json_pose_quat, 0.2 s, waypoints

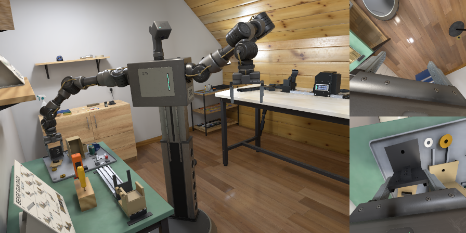R 221 -784 915, 0 0 -100, -82 57 0, 80. L 354 512 1282, 0 0 -100, 0 100 0, 110. Base. Camera 1433 560 1527, -91 -33 -27, -31 95 -9
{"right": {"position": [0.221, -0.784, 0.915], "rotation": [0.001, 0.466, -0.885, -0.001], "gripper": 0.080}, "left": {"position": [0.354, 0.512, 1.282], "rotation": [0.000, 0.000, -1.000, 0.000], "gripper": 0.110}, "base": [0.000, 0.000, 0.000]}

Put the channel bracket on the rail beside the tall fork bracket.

{"right": {"position": [0.271, -0.747, 0.967], "rotation": [0.001, 0.574, -0.819, -0.001], "gripper": 0.067}, "left": {"position": [0.353, 0.513, 1.282]}, "base": [0.000, 0.000, -0.001]}
